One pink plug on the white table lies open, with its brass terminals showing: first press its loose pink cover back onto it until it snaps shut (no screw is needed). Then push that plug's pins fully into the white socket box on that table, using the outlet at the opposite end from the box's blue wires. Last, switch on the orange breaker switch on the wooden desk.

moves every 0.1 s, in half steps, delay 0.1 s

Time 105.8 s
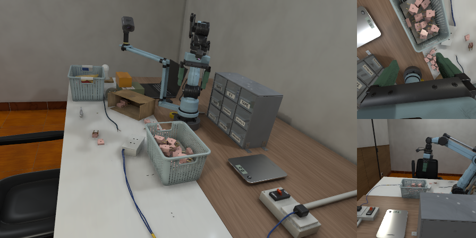C524 R521566481495600494401494487094

hold
R492510495494500494500
R483524487487500487495
R468536477479498476500
R450538467469498467489
R430542460461498465500
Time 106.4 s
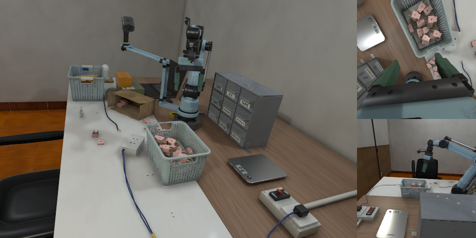C524 R516572478508598483401505486083

R414544460458498469495
R400548468457498474500
R392552478457496479494
R389556489460496484500
R389560496464496491495
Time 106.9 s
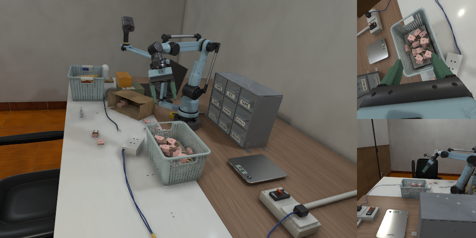C524 R493584470532581451405523478072

R389564505469498499500
R391566511475500505494
R393566515482502508500
R392570517487500510495
R391570520491500512500
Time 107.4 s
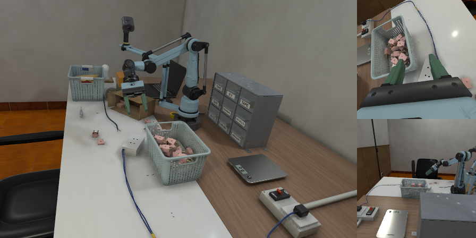C524 R465600472532568434406517472056

R390572523495498512496
R394572525498496513500
R396576529498494513500
R404576531498494513500
R410580532500494512500
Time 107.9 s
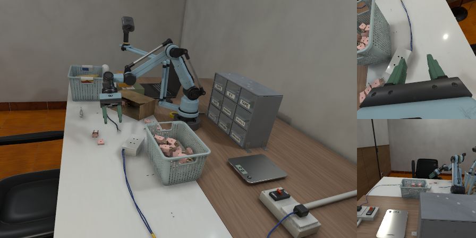C524 R438619478528568432406506468052

R432572526502494511500
R454560520
R477540512500498504500
R490518506
R498504501
